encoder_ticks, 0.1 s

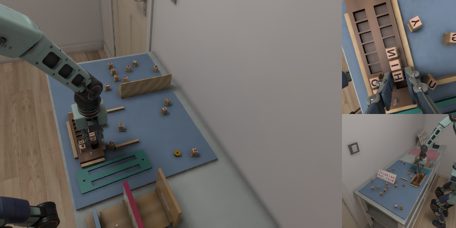R joints 8 28 29 124 -12 29 -62, 402 149 57, -1 13 -99, 100 0 -1, 25. Torso joints 335. Base. Camera 351 -426 781, 37 59 -72, 90 -42 11
2140,2370,2373,3464,1913,2376,1340,25,335,0,0,2048

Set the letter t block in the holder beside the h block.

2142,2367,2376,3464,1915,2380,1338,32,335,0,0,2048
